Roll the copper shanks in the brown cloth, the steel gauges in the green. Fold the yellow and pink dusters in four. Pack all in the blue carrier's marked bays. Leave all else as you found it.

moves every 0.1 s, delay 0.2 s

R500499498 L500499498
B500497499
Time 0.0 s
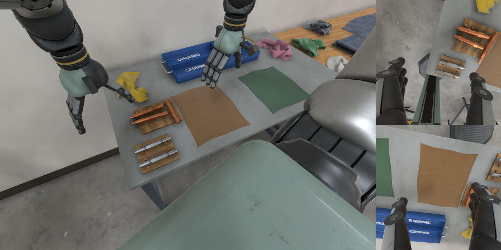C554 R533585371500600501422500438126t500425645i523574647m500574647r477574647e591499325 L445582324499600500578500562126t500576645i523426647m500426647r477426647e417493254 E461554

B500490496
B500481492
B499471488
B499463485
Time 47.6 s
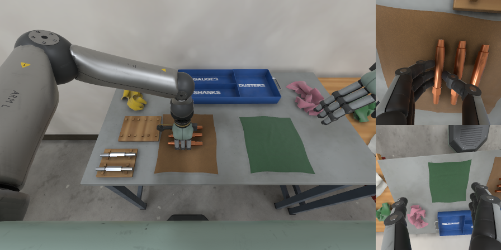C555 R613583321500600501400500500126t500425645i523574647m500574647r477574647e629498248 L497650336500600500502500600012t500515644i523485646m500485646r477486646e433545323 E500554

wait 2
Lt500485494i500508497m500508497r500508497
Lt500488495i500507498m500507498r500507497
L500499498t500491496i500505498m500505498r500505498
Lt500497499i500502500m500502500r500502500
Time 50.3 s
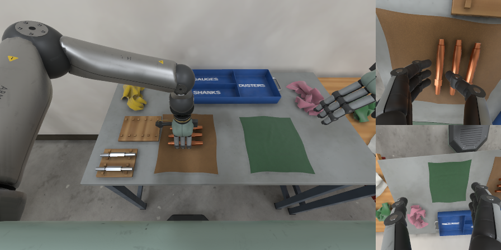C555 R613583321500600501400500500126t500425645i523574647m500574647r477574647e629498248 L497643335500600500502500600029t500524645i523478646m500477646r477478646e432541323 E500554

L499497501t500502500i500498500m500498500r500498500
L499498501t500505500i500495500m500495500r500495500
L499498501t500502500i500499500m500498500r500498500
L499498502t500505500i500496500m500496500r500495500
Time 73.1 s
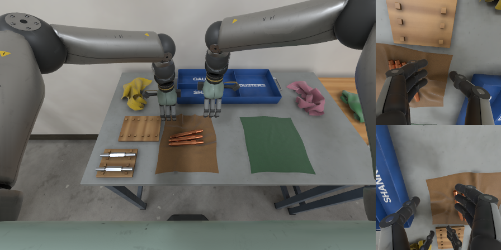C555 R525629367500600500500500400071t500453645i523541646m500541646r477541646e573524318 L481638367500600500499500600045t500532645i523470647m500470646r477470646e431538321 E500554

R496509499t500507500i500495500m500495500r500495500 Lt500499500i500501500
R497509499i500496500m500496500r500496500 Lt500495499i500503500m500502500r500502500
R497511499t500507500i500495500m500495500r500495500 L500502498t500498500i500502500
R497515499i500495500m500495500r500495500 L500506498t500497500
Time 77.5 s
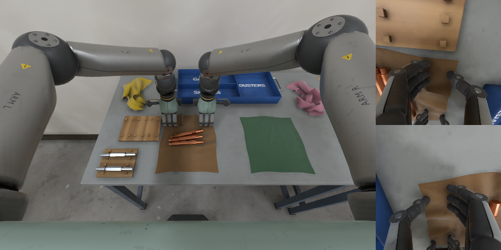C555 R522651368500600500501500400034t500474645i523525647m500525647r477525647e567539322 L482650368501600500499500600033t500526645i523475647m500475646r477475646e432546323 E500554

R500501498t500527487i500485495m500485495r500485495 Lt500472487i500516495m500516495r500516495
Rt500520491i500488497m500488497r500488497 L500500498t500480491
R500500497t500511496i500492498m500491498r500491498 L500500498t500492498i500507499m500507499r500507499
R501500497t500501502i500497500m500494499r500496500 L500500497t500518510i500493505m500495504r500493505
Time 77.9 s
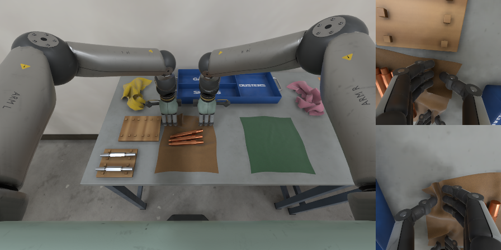C555 R522651367500600500501500400003t500493638i523514644m500514644r477514644e568539322 L482650367501600500499500600003t500507638i523486644m500486644r477486643e432546322 E500554

Ri500498501 L500501497t500515509i500491505m500494503r500491505
R500501498t500498503i500500502m500495499r500499501 L500502498t500508506i500495503m500497502r500495503
R500502498t500501501i500499501m500495499r500498501 L500503497t500505503m500498502
R500502498t500501501m500495500 Li500497501
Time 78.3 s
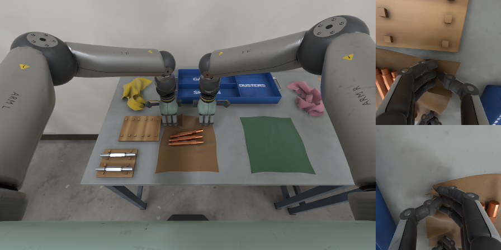C555 R522651367500600500501500400000t500499637i523507642m500511644r477507643e568539322 L482650366501600500499500600005t500510642i523489645m500487645r477487645e431546322 E500554

R500502498t500506498i500496499m500492498r500496499 L500503497t500493497i500502499m500503499r500503499
R500502497 L500503497t500483492i500508497m500508497r500509497
Rt500514492i500492497m500487495r500492497 L500503497t500474485i500513495m500513494r500514494
R501502497t500517489i500492496m500485494r500491496 L499501497t500477486i500513495m500512495r500513495
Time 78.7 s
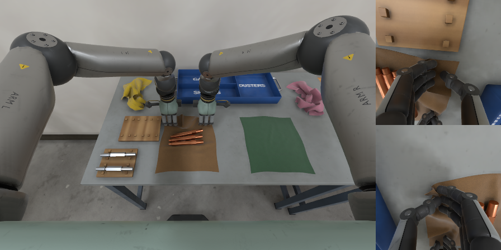C555 R522651367500600500501500400000t500498639i523505643m500510645r477506643e568539323 L482650366501600500499500600006t500511644i523488645m500487646r477487646e431546323 E500554

Ri500492497r500491497 L499501497t500483489m500513495r500510496
Rt500517489m500483493 Lt500486492i500505499
R500501498t500516490 L500502498t500487492i500503500m500516495
Rm500482493 Lt500487491m500517494r500502500
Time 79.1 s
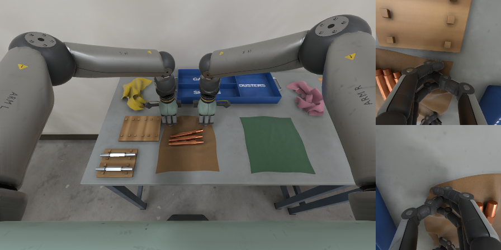C555 R522651366500600500501500400000t500501638i523497640m500511645r477497640e569539322 L482651366501600500499500600000t500497637i523502640m500488645r477501640e431546322 E500554

R500502498i500499500m500481493r500499500 Lt500486491i500502499m500518493r500502500
Ri500498500r500499500 Lr500502500
Rt500515490 Li500502500m500519493r500502500
Rt500516490m500480492r500498499
Lt500487491
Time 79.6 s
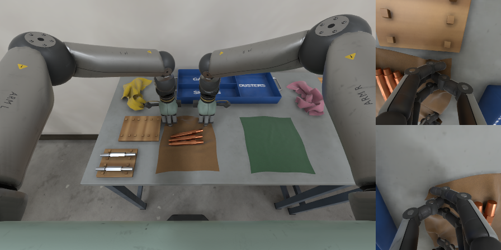C555 R522651366500600500501500400000t500503638i523494640m500512646r477494640e569539322 L482650366501600500499500600000t500495637i523505639m500487646r477505640e431546323 E500554

Rm500479492 Li500501500m500520493r500501500
Rt500516489i500499499 Lt500486491
Ri500498499r500499500 Lr500501500
Rm500478491 Li500501500
R501502498i500499500 L500502497m500522492r500502499
R501500498t500516489 L500500497t500486490i500502499
R501496497r500499500 L500497497
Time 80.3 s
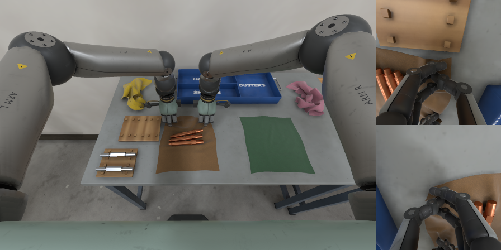C555 R522651366500600500501500400000t500503638i523492639m500512647r477493639e569539322 L482650366501600500499500600000t500494637i523507640m500486646r477506640e431546323 E500554

R501491496i500499500m500477491 L499492496t500485490r500501500
R501488496r500499500 L499488495i500501500m500523491
Rt500515490i500499500m500475490r500499500 Lm500524490r500501500
R500497498i500499500 Lt500485489i500501500m500525490r500501500
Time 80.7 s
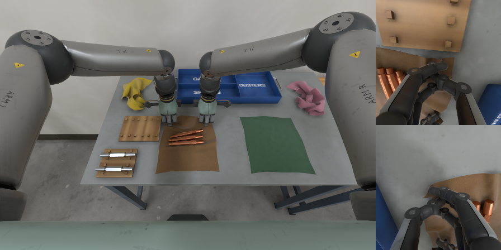C555 R522649365500600500501500400000t500506638i523492639m500513647r477492639e570537321 L482649365501600500499500600000t500493638i523508639m500486648r477508639e430544322 E500554

Rt500515489r500499499 Lt500487491i500501501m500524491
Rt500516489i500498500m500474489r500498500 Lt500495497i500496503m500519494r500496503
Rt500509495i500502502m500478492r500502502 L500499499t500505503i500491506m500513497r500491506
Rt500503499i500506504m500482494r500506504 Lt500513505i500487506m500508498r500488507
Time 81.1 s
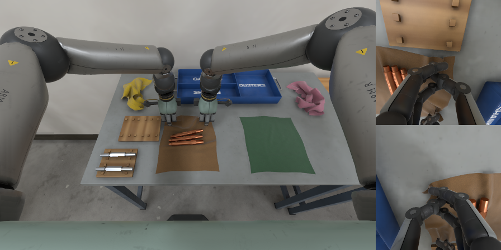C555 R523647364500600500501500400000t500506639i523491639m500514648r477491639e570536321 L481647364501600500499500600000t500493639i523509639m500485648r477509639e429543322 E500554

Rt500488505i500513507m500491498r500513507
Rm500492498 Lm500506498
Rt500491503i500508503 Lt500503501i500499501m500506499r500499501
Lt500493496i500504499m500508497r500504498
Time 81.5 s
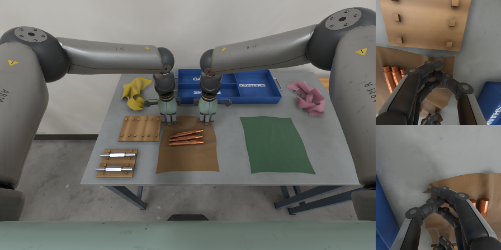C555 R523647364500600500501500400000t500502641i523496643m500513649r477496643e570536321 L481647364501600500499500600000t500503643i523498646m500489648r477498646e429543322 E500554

Rt500499500i500501500m500495498r500501500 Lt500480488i500511495m500514494r500511495
Rt500502499i500499500m500495498r500499500 Lt500484491i500508496m500512495r500508496
Rt500509496i500495498m500492497r500496498 Lt500490494i500503498m500510495r500503498
Rt500506497i500498499m500494498r500498499 Lt500496497i500497501m500508496r500497501
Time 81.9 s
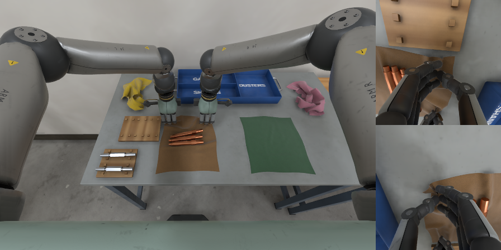C555 R523647364500600500501500400000t500493644i523504646m500508648r477503647e570536321 L481647364501600500499500600000t500504643i523500645m500492648r477501645e429543322 E500554

R500499499t500498499i500504500m500499498r500504500 Lt500505500i500491503m500503498r500490503
Rt500492501i500509501m500503499r500509501 L500499499t500512502i500487504m500498500r500487504
Rt500491501i500509501m500503499r500509501 Lt500512502i500488503m500496500r500488503
Lm500497500
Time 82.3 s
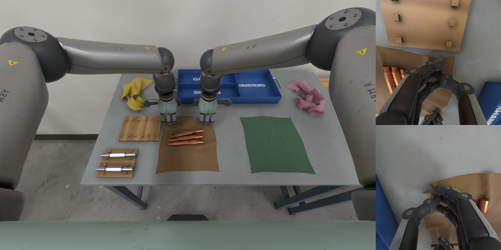C555 R523647364500600500501500400000t500495643i523502645m500509648r477502646e570536321 L481647364501600500499500600000t500503642i523501644m500490648r477501644e429543322 E500554

Rt500497501 Lt500504501
R500499499t500496500i500504500m500503499r500504500 Lt500504501i500496500m500498500r500496500
R499498499t500498500i500502500m500502499r500502500 L501499499t500502501
R499498500t500495500i500505500m500505500r500505500 L501498500t500504501i500495500m500496500r500495500
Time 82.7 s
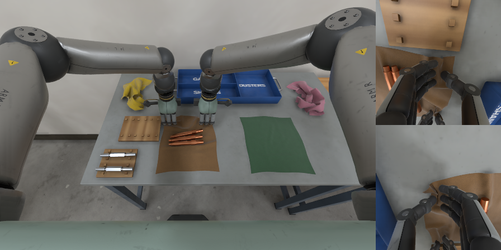C555 R523647364500600500501500400006t500487644i523510646m500511647r477510646e570536321 L481647364501600500499500600009t500514644i523490647m500487648r477490647e429543322 E500554

R499498500t500498500i500502500m500502500r500502500 L501498500t500501500i500498500m500499499r500498500
R499498500t500496500i500505500m500504500r500505500 L501498500t500504500i500495500m500496499r500495500
R499497500t500498500i500502500m500501500r500502500 L501498500t500501500i500499500m500499500r500499500
R499497500t500495500i500505500m500504500r500505500 L501497501t500504500i500496500m500496500r500496500
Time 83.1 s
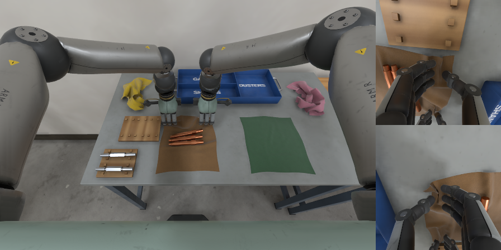C555 R522647365500600500501500400014t500484644i523514646m500515647r477514646e570536321 L482646364501600500499500600014t500517645i523486647m500485647r477486647e429543322 E500554

R499497500t500498500i500502500m500502500r500502500 L501497501t500501500i500499500m500499500r500499500
R499497500t500496500i500505500m500505500r500505500 L501498500t500504500i500495500m500496500r500495500
R499498500t500498500i500502500m500502500r500502500 L501498500t500501500i500499500m500499500r500499500
R498498500t500495500i500504500m500505500r500504500 L501498500t500504500i500496500m500496500r500496500
